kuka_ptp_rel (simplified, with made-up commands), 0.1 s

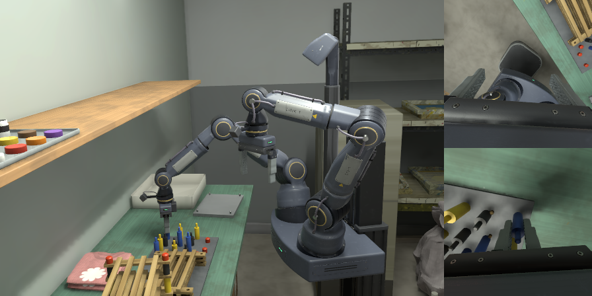R joints -10 55 -23 74 -2 52 -2, 581 -232 53, 0 0 -100, 0 -100 0, 18. L joints -54 -12 -26 95 -23 104 54, 297 242 410, 0 0 -100, 50 -87 0, 110. Torso joints 565. Base. Camera 556 1429 793, -13 -96 -24, -99 14 -4

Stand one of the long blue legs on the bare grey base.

R: PTP_REL {A1 -0.36, A2 -1.09, A3 -0.13, A4 0.05, A5 -0.18, A6 1.06, A7 0.01}
R: GRIP(0.0)
